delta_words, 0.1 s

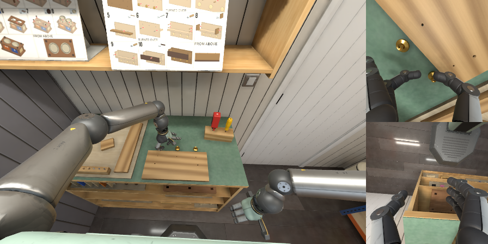R 287 738 109, 0 100 -1, -99 0 -14, 83, tips 0 -51 145, 23 50 147, 0 50 146, -23 50 147. L -111 728 464, 1 100 -1, -73 0 -68, 22, tips 0 21 129, 23 -103 129, 0 -19 130, -23 -102 129. Base. Head 2 47. Camera 1641, 0 73 68, 100 0 0

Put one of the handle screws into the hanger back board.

R open 1t500500500i500500500m500500500r500500500 L left 31 up 4 near 14 ccw 2 close 5t500497499i500501501m500504499r500502502 B500500500 E499500
